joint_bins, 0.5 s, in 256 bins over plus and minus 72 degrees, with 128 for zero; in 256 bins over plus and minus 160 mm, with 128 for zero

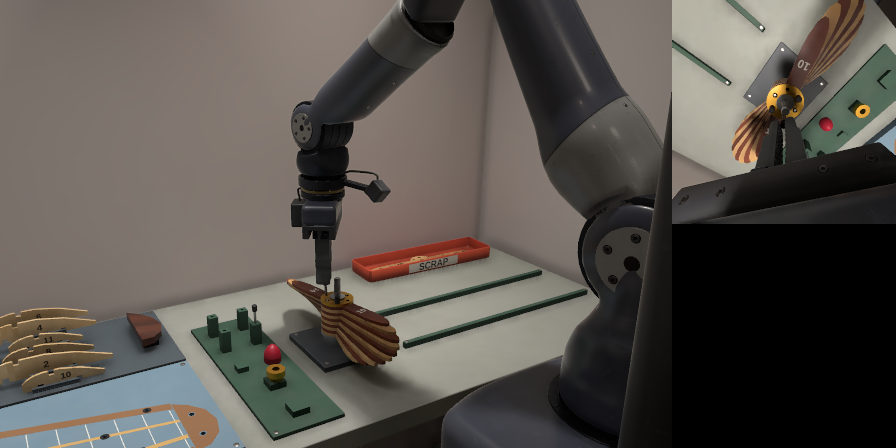R joints -15 40 88 0 52 -41, 502 116 116, 0 0 -100, -82 57 0, 7. Torso joints 519. Base. Camera -277 539 476, 83 -47 -30, -50 -87 0

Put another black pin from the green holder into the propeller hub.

128 131 129 128 124 128 15 128 128 128 128
